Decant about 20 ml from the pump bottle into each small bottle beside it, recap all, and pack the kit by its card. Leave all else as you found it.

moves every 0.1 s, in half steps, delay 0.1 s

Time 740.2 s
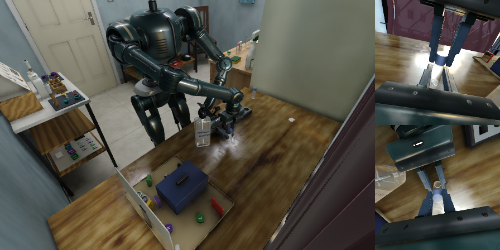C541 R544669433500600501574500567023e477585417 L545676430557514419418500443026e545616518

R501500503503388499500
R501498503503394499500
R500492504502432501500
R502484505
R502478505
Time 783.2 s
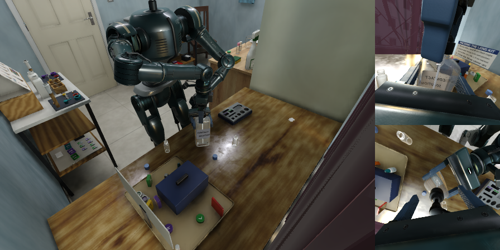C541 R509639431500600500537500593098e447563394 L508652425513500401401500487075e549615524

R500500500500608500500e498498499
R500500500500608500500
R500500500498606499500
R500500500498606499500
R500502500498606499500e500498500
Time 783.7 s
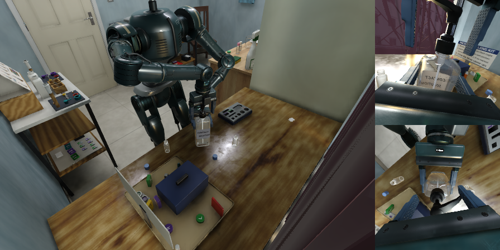C541 R509639431500600500599500512098e446563394 L508652425513500401401500487075e549616524

R500502500500606500500
R502500501501606498500
R500498500499606497500
R500500500498606499500e502496501
R500500500500608500500
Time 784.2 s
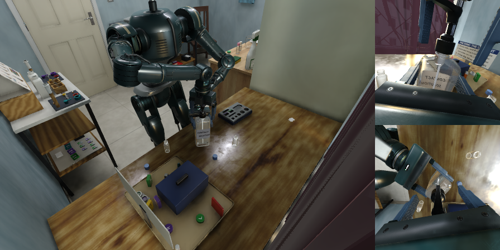C541 R509639431500600500574500433098e446563394 L508652425513500401401500487075e549616524

R503500499500608500500
R500502500500608500500
R500500500498606499500
R500500500498606499500
R501500498498606499500e500496500
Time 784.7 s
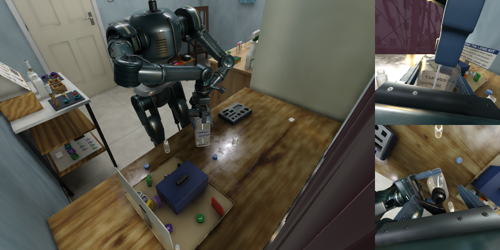C541 R509639431500600500487500401098e446565394 L508652425513500401401500487075e549616524

R501500498498608499500
R500500500498608499500
R499500502500608500500
R500500500500606500500
R501500498498606499500e502500501
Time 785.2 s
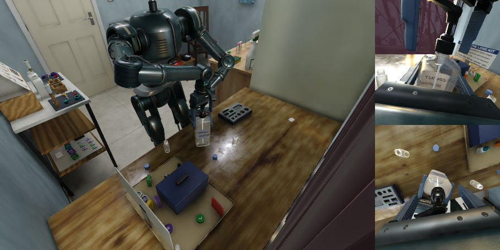C541 R509639431500600500407500463098e446565394 L508652425513500401401500487075e549616524

R500500500498608499500
R500500500498608499500
R500500500500600500500e500500500
R500500500500564500500
R500500500500524500500
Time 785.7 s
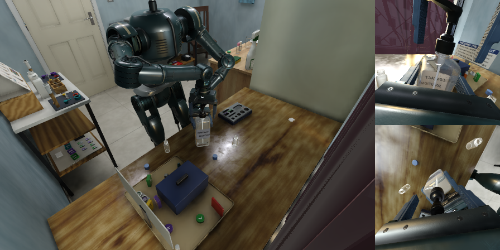C541 R509639431499600500407500536098e446565394 L508652425513500401401500487075e549616524

hold
hold
R500500500500500500460
R500500500500500500460
R500500500500500500460
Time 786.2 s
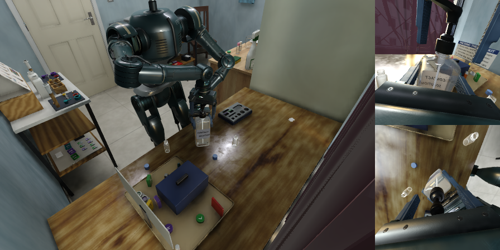C541 R509639431499600500408500538084e446565394 L508652425513500401401500487075e549616524

R500500500500498500460
R500500500500500500460
R500500500500500500460
hold
hold
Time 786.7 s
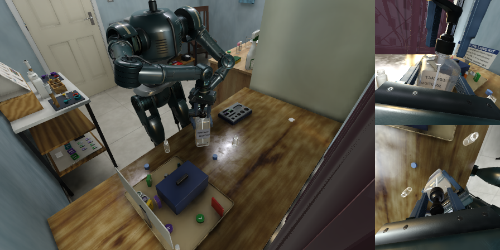C541 R509639431499600500407500538039e446565394 L508652425513500401401500487075e549616524

hold
hold
R500500500500492500500
R500500500500454500500
R500500500500412500500
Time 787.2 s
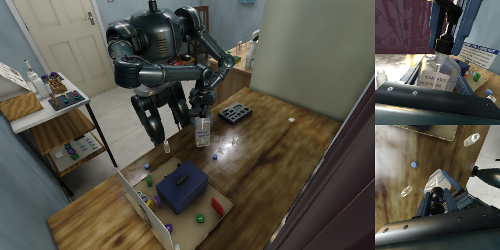C541 R509639431500600499401500517031e446565394 L508652425513500401401500487075e549616524

R500500500502390501500
R500500500502386501500e498494499
R502500501502386501500
R502500501502384501500
R502500501502384501500
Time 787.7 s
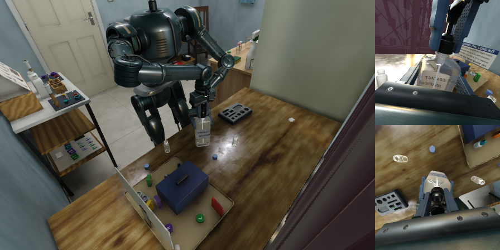C541 R509639431500600499427499432031e446564394 L508652425513500401401500487075e549615524

R502500501502386501500
R501500503502386501500e500494500
R501500503504386501500
R501502503503384503500
R501502503503384503500
